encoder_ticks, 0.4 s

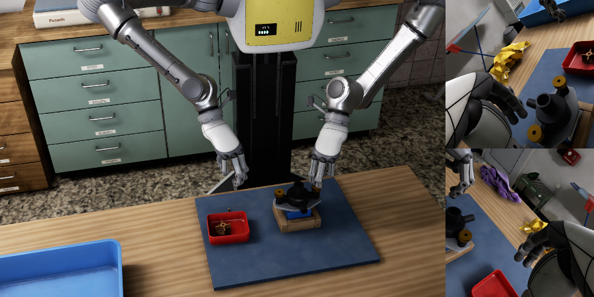R joints 95 70 -112 110 -118 30 -124, 591 -230 199, 0 0 -100, 92 39 0, 59, tips 12 13 134, 26 88 135, 7 89 135, -11 43 71. L joints 102 38 -130 113 18 -34 116, 600 11 159, 1 0 -100, -85 53 -1, 37, tips 14 -25 134, 26 -78 135, 7 -78 135, -11 -43 66. Torso joints 741. Base. Camera 1642 -366 1061, -80 9 -59, 13 99 -3
3132,2848,774,3294,703,2384,641,59,12,13,134,26,88,135,7,89,135,-11,43,71,3204,2480,570,3338,2248,1662,3373,37,14,-25,134,26,-78,135,7,-78,135,-11,-43,66,741,0,0,2048

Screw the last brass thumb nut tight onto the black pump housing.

3133,2849,773,3293,705,2383,638,59,12,13,134,26,89,135,7,89,135,-11,43,71,3236,2630,567,3419,2283,1698,3261,59,13,-13,134,26,-89,135,7,-88,135,-11,-43,72,740,0,0,2048
